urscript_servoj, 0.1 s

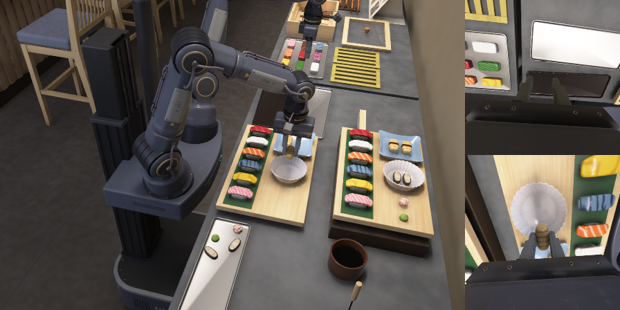R joints -49 31 -27 95 -6 66 119, 427 -47 953, 0 -1 -100, -100 2 0, 24. L joints 38 12 18 76 -23 85 -20, 413 460 1031, 0 0 -100, -1 -100 0, 37. Torso joints 435. Base. Camera 477 -1025 1753, -17 74 -65, 97 25 2
servoj([-0.8609, 0.5324, -0.4649, 1.6580, -0.1011, 1.1517, 2.0695]) # right
rq_move(200) # right
servoj([0.6558, 0.2139, 0.3193, 1.3323, -0.3974, 1.4839, -0.3428]) # left
rq_move(170) # left
set_torso([0.435])
set_base([0.000, 0.000, 0.0000])

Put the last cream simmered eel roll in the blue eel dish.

servoj([-0.8880, 0.6571, -0.4232, 1.5169, -0.0505, 1.1908, 2.1233]) # right
rq_move(202) # right
servoj([0.6561, 0.2142, 0.3193, 1.3315, -0.3967, 1.4849, -0.3434]) # left
